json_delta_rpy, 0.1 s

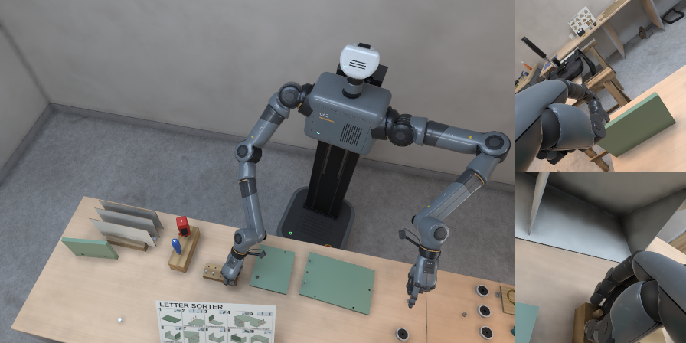R 690 -197 47, -1 0 -100, 98 -20 -1, 18, tips 17 30 123, 25 64 124, 6 64 125, -13 40 67. L 560 420 342, 14 4 -99, -96 -26 -14, 0, tips 36 -77 95, 30 -110 121, 6 -40 65, -13 -38 59. Base. Camera 1145 111 1638, -51 -23 -83, -41 91 0

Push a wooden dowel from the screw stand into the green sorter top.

{"right": {"grip": 0.19}}
